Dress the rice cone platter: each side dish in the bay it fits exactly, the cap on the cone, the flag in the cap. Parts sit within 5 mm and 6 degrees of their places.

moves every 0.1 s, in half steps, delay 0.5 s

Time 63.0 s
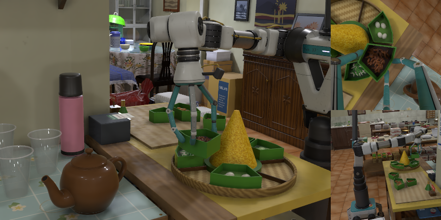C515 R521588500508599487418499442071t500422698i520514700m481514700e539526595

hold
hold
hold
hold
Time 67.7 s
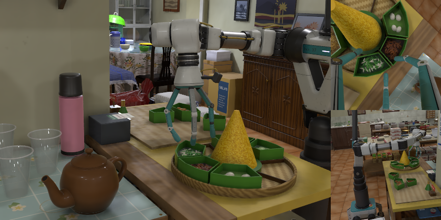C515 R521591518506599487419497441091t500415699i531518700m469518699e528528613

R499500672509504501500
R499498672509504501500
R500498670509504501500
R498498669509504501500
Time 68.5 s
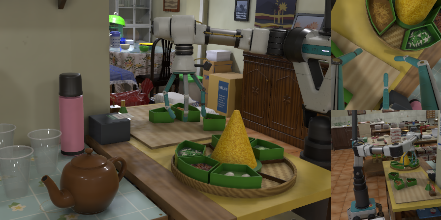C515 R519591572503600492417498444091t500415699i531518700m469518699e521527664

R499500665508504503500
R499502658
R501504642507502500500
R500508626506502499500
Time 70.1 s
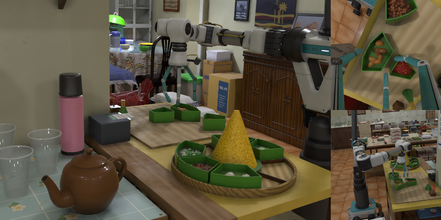C515 R516596646500600500414500449091t500415699i531518700m469518699e554533725

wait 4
R504510501
R507524500499500502500
R507536500
R507542500
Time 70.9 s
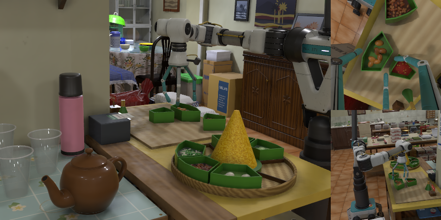C515 R516596646500600501414500449091t500415699i531518700m469518699e554533725

R506540499
R504534501
hold
R503510500
R503502500
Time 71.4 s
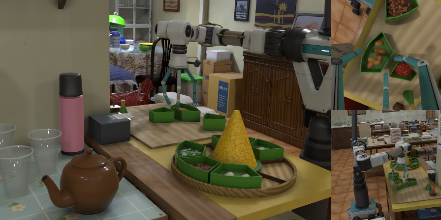C515 R516599646500600500414500449091t500415699i531518700m469518699e555534725

hold
hold
hold
Rt500512501i489493500m512493501
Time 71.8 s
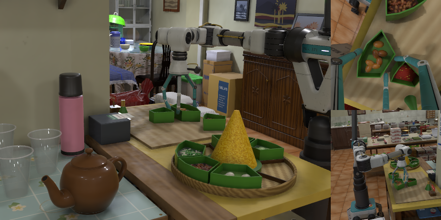C515 R517605646500600500414500449091t500415699i531518700m469518699e555534726

hold
Rt500512500m510494500
Rt500512500i491494499m508494499
Rt500513500i488491497m510490497
Ri485487495m512487495
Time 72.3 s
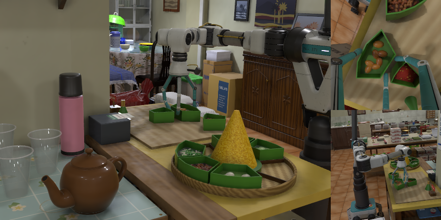C515 R517605646499600500414500449091t500416699i530517700m469518699e555534726

Ri484484494m513484494
Ri486482494m512482494
Ri489482494m511482494
hold
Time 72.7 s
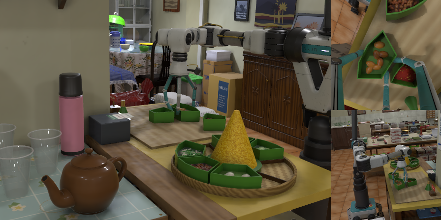C515 R517605646499600500414499449075t500423699i523515701m478515701e555534726

hold
R503482500
R504466498
R506440492
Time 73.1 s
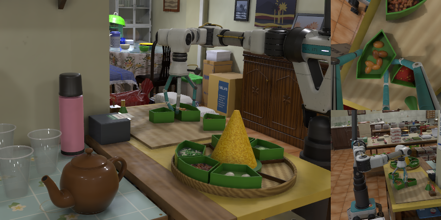C515 R517605646499600500414499449068t500420697i516511699m481511699e555534726

R510422483500502500500
R518410461500504500500
R529408440500508500500
R543418410500510500500e438478440
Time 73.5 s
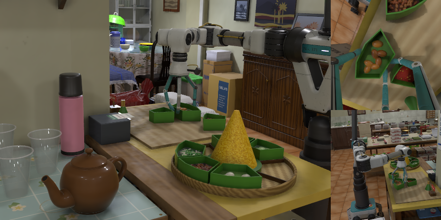C515 R517605646499600500414499449068t500417697i516508699m482508699e555534726

R554430388501514498500e424470420
R561448369500518500500e417466400
R566462358500522500500e417464390
R571472351500524500500
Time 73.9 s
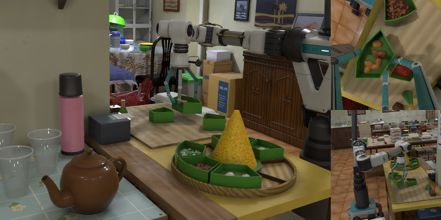C515 R518595644499600499414499450068t500417697i516508699m482508699e554533725

R572476350500526500500
R572478350500528500500
R571480349499530502500
R572480350499530502500e453468344
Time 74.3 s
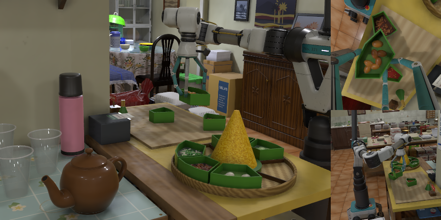C515 R524584628499600500410499456068t500417697i516508699m482508699e542529713

R573480348499530502500e465462341
R573480348499530502500
R573482348500530500500
R572484350499530502500
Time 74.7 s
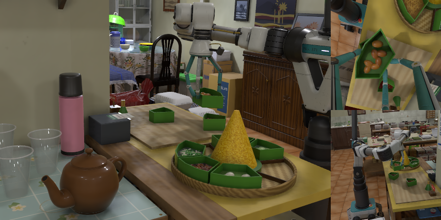C515 R535580605499600500405499469068t500417697i516508699m482508699e529524691

R572488350497530500500e513476339
R572490350497530500500e524476344
R572494350497528500500e533480349
R572500350499526502500e543486349
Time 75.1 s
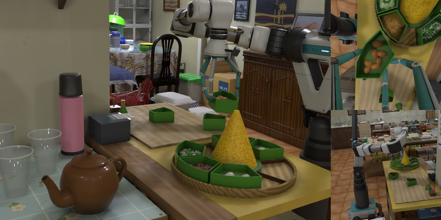C515 R547577578498600501401498487068t500417697i516508699m482508699e522516657

R571508351499524502500e551496352
R566520362499520502500e553506366
R561534376499518502500e553514383
R550550398497514500500
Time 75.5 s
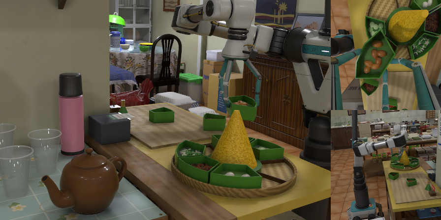C515 R556576557497600501400497501068t500417697i516508699m482508699e524513637

R539560419497510500500
R528564444
R519558464498504499500
R512546479
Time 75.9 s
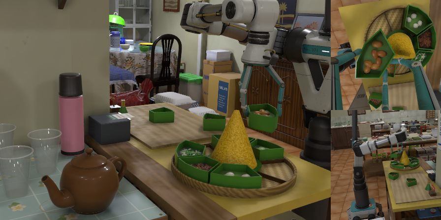C515 R567577534497600502401497515068t500417697i516508699m482508699e532511612

R507534490
hold
hold
R503500500
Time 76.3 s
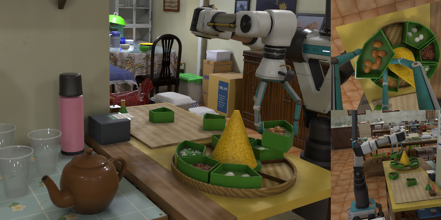C515 R574587519497600502402496522068t500417697i516508699m482508699e539517597

hold
hold
R502506501497500500500
R500514503496500499500
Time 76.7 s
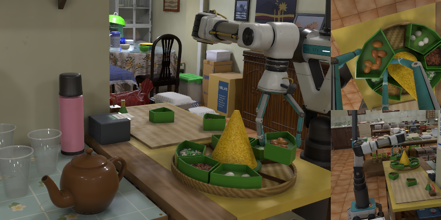C515 R575593517497600502403497523068t500417697i516508699m482508699e539519596

R500526503
R502532501
R503538500
R503538500
R503536500
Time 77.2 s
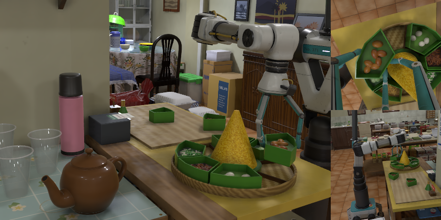C515 R575594517497600501403497523068t500417697i516508699m482508699e539519596

R503530500
R504524501
R504520501
R503514500
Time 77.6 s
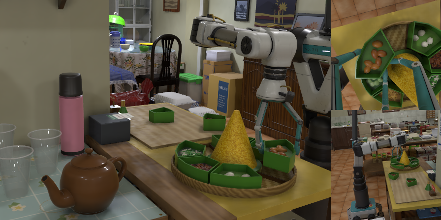C515 R575599517498600500403498523068t500417697i516508699m482508699e538522597

R503510500
hold
hold
hold
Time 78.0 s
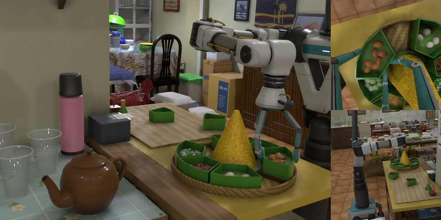C515 R575604517498600500403498523068t500417697i516508699m482508699e538525597

hold
hold
Rt500492500i513507500m487508500
Rt500494501i512507499m488507499
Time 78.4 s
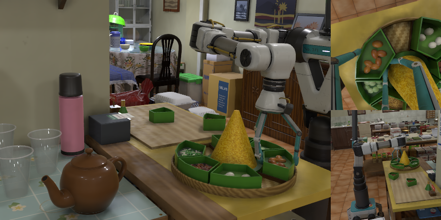C515 R575606517498600500403498523068t500417697i516508699m482508699e538526597

Rt500494501m488507499
Rt500494501i513509500m489507500
Ri506504501m496504501
Rt500499501i503502501m500502501
Rt500503501i498499501m503500501
hold
Rt500502501m501500501
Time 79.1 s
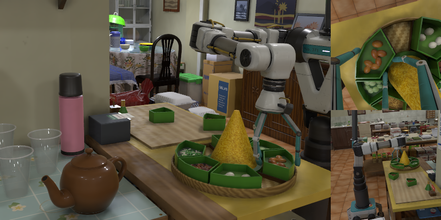C515 R575606517498600500403498523089t500411698i527514698m471514698e538526597

Ri499500500
Rt500501500
hold
hold
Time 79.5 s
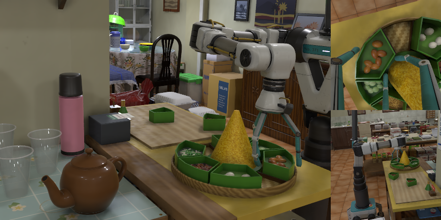C515 R575606517498600500403498523097t500408699i532518699m468518699e538526597

hold
R502484501
R502466501
R504442505
R508426513
R515426531
R520438551
R524460576
R519478596
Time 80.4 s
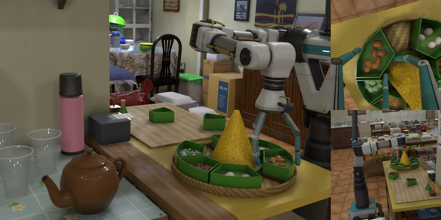C515 R575605517498600500403498523095t500410699i531518699m469518700e537526597

R503490618e454492590
R483496636501498498500e448494616
R466498649
R453498654
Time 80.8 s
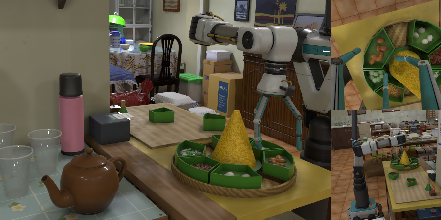C515 R576594521498600499403498523095t500410699i531518699m469518700e536520600

R446498656504498498500
R440498654
R435498653504498498500e480516681
R434498652e494518686
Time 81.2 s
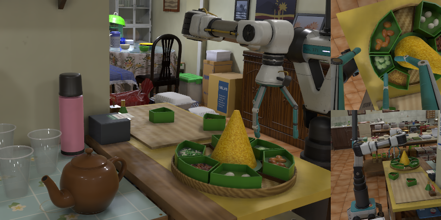C515 R577591538497600499403498522095t500410699i531518699m469518700e530518613

R433498654503498500500e509518692
R432500651503498500500e523524692
R433500647e538526686
R436500639503498500500e549528677
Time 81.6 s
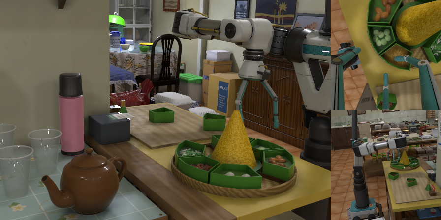C515 R567591565499600499402499521095t500410699i531518699m469518700e522519645

R443502626e557528660
R450506612e560524638
R460510592
R469514574
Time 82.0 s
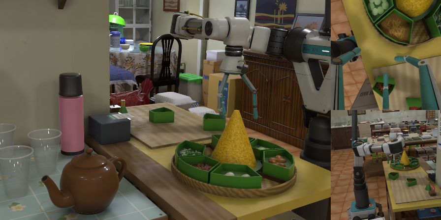C515 R557591586499600499402499520095t500410699i531518699m469518700e522521668

R478516551
R485516534
R493512517
hold
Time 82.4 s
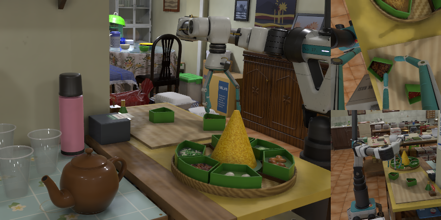C515 R547592607500600500402500519095t500410699i531518699m469518700e530525694

hold
hold
hold
R503510500
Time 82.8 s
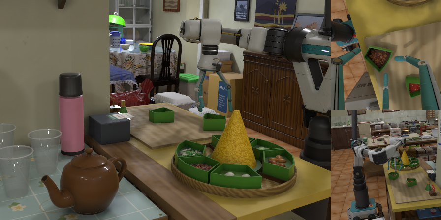C515 R543595617500600500402500519095t500410699i531518699m469518700e536528705

R503522500
R503536500500498500500
R503542500
R503540500
R504534501500500500500
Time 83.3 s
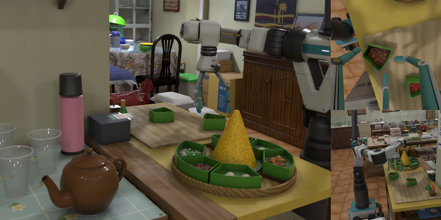C515 R542596618500600501402499519095t500410699i531518699m469518700e537529706

hold
R503510500
hold
hold
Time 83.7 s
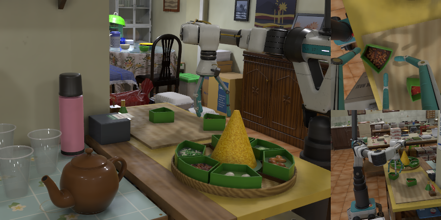C515 R542600618500600501402499519095t500410699i531518699m469518700e537530706

R503498500
hold
Rt500509500i490494500m510494500
Rt500511501i488493500m512493500
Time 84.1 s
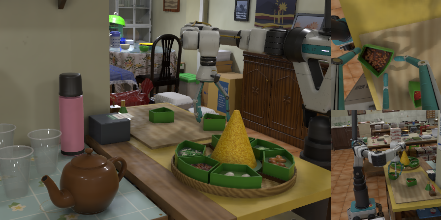C515 R542605618500600501402500519095t500410699i531518699m469518700e537532706

Rt500511501
Rt500512500i495497500m505497500
Rt500514501i493495500m507496499
Ri491493499m509493498
Ri488489497m511489496
